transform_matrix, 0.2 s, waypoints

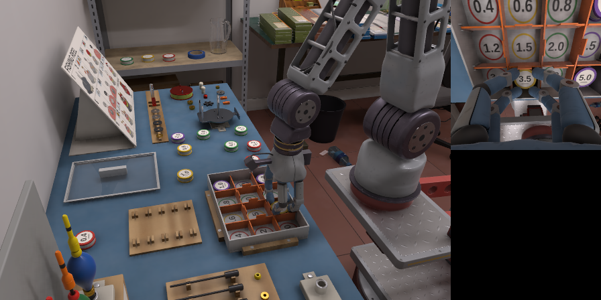R 629 53 34, 0 -2 -100, 0 -100 2, 19, tips 19 -17 146, 18 18 146, -18 12 146, -18 -15 146. Camera 903 634 583, -20 -82 -54, -97 24 0
matrix: 1.000 -0.004 0.005 0.629 -0.004 -1.000 -0.023 0.053 0.005 0.023 -1.000 0.034; gripper: 0.019; thumb: 0.019 -0.017 0.146; index: 0.018 0.018 0.146; middle: -0.018 0.012 0.146; ring: -0.018 -0.015 0.146

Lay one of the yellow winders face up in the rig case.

matrix: 1.000 -0.004 0.006 0.630 -0.004 -1.000 -0.022 0.053 0.006 0.022 -1.000 0.033; gripper: 0.004; thumb: 0.019 -0.015 0.145; index: 0.018 0.014 0.145; middle: -0.018 0.010 0.145; ring: -0.018 -0.012 0.145
